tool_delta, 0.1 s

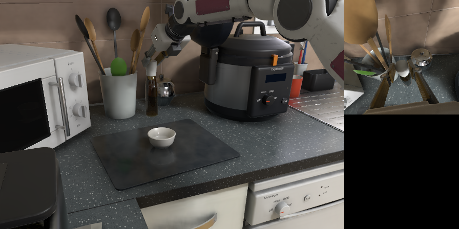R -65 204 971, -42 62 67, 85 0 53, 37. Camera 405, 0 38 92, 100 -1 0

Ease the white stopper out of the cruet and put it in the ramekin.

R502500498500500500463
